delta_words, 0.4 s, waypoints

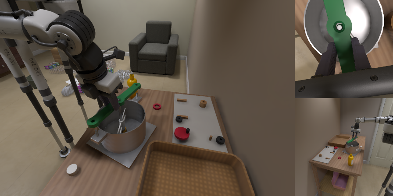R -113 272 341, 13 96 23, 87 0 -49, 27. Base. Camera 463, 0 59 81, 100 0 0

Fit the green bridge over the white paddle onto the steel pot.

R right 1 down 29 ccw 1 close 27 B499500500
